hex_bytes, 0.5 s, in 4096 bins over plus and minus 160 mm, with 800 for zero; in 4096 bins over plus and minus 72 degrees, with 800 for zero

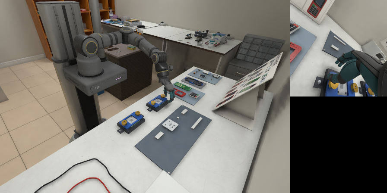R 141 474 648, 0 100 0, 42 1 -91, 38, tips 19 14 104, 20 64 105, 6 64 105. Base. Camera 1315, 2 59 81, 100 -4 0

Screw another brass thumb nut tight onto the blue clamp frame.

6F47D280C80080080091E7B67FA808800800800800800800800800800
